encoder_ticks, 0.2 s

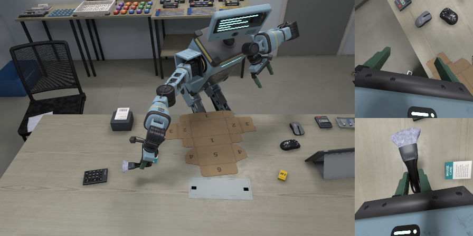R joints 131 65 -94 28 -115 92 -97, 428 -821 152, -22 -35 -91, -86 51 1, 24. L joints 153 6 -90 105 -83 107 -79, 440 13 277, 41 30 -86, 16 -95 -26, 110. Torso joints 316. Base. Camera 1236 -1120 1169, -63 41 -66, 59 81 -6
3536,2786,975,2369,737,3093,941,24,3786,2119,1024,3241,1104,3262,1150,110,316,0,0,2048

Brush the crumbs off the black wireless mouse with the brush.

3541,2818,982,2456,746,3126,988,0,3787,2125,1024,3248,1105,3263,1150,110,316,0,0,2048
